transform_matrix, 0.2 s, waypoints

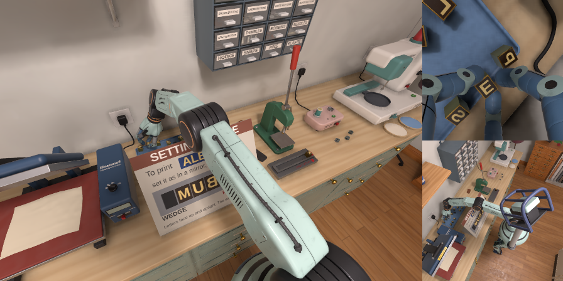R 707 198 904, 10 42 -90, 94 25 22, 17, tips 0 -18 147, 11 6 144, -16 10 146. Base. Head -25 47. Camera 41 177 1569, 61 -29 -74, -42 -91 0
matrix: -0.318 0.943 0.101 0.707 0.875 0.250 0.415 0.198 0.366 0.221 -0.904 0.904; gripper: 0.017; thumb: 0.000 -0.018 0.147; index: 0.011 0.006 0.144; middle: -0.016 0.010 0.146
base: 0.000 0.000 0.000
head: -0.438 0.829

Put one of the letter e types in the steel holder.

matrix: -0.334 0.935 0.119 0.703 0.876 0.261 0.406 0.184 0.349 0.240 -0.906 0.930; gripper: 0.002; thumb: 0.000 -0.015 0.145; middle: -0.013 0.005 0.144
